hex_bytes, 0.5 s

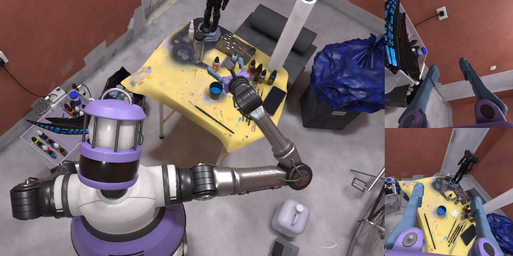R 177 912 694, -24 38 89, 95 -11 31, 100. L -373 1441 729, -66 -1 75, 2 -100 0, 45. Camera 2102, 6 90 44, 100 -7 0

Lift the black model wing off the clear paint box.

8008008008008008000008D879E7B48219677DC8D1
